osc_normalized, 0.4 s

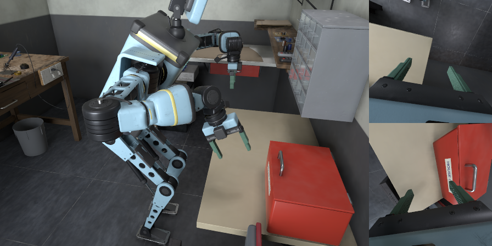R 425 -391 156, 47 1 -88, 88 -1 47, 90. L 378 257 149, 6 0 -100, 0 100 0, 91. Base. Camera 430 -1146 672, -19 85 -49, 97 22 0

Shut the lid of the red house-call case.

done
